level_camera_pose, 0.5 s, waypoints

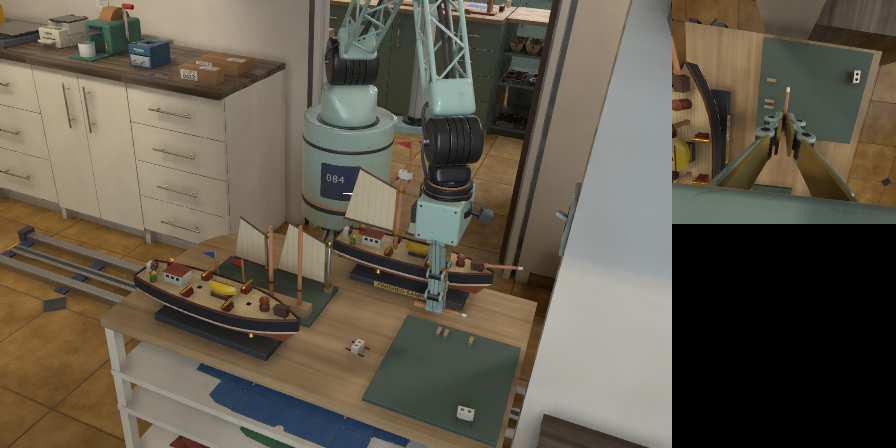R 232 713 980, 4 100 -1, -41 0 -91, 7. Base. Camera 1635, 2 49 87, 100 -4 0
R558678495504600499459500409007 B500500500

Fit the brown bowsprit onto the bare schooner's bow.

R515667481516598493457500410000
